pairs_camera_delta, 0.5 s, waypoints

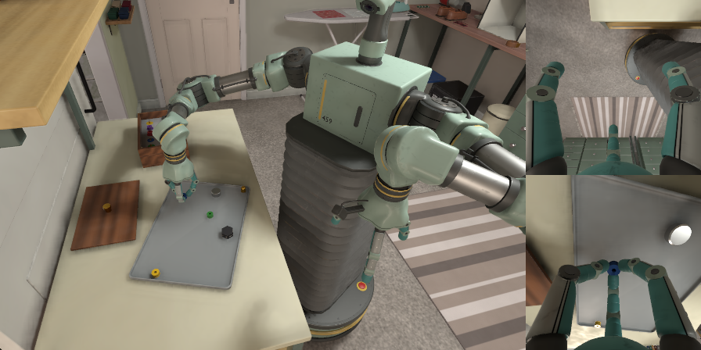R -256 64 991, -3 75 66, 91 30 -30, 15, tips 0 -16 146, 14 8 146, -12 7 146. L 220 139 643, -3 75 66, -69 -49 53, 142, tips 0 82 147, 71 -41 147, -71 -41 147. Base. Camera 764, 3 -75 -66

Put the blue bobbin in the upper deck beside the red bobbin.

R: position x=-41 y=-92 z=+12 rotation rx=+0.0 ry=+2.8 rz=+2.0 grip=-14 thumb thumb_x=+0 thumb_y=+9 thumb_z=-5 index index_x=-14 index_y=-7 index_z=-7 middle middle_x=+14 middle_y=-8 middle_z=-8 | L: position x=+0 y=+0 z=+0 rotation rx=-0.1 ry=+0.0 rz=+0.0 | base forward=+0 left=+0 turn_left=+0.0
